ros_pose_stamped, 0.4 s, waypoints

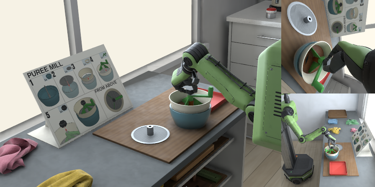R 584 -411 148, -6 -65 -76, 95 19 -24, 14, tips 16 27 124, 15 67 125, 7 45 63, -10 42 56. Base. Camera -190 808 764, 59 -70 -40, -78 -62 -5
pose: {position: {x: 0.5842, y: -0.4105, z: 0.1481}, orientation: {x: 0.565, y: 0.748, z: -0.297, w: 0.184}}
gripper: {position: 0.0139}
thumb: {thumb_x: 0.0165, thumb_y: 0.0271, thumb_z: 0.1243}
index: {index_x: 0.0150, index_y: 0.0674, index_z: 0.1248}
middle: {middle_x: 0.0067, middle_y: 0.0447, middle_z: 0.0629}
ring: {ring_x: -0.0100, ring_y: 0.0424, ring_z: 0.0563}
base: {forward: 0.0000, left: 0.0000, turn_left: 0.000}

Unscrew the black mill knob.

pose: {position: {x: 0.5844, y: -0.4102, z: 0.1504}, orientation: {x: 0.568, y: 0.746, z: -0.297, w: 0.180}}
gripper: {position: 0.0152}
thumb: {thumb_x: 0.0164, thumb_y: 0.0252, thumb_z: 0.1245}
index: {index_x: 0.0150, index_y: 0.0691, index_z: 0.1249}
middle: {middle_x: 0.0068, middle_y: 0.0447, middle_z: 0.0628}
ring: {ring_x: -0.0100, ring_y: 0.0424, ring_z: 0.0562}
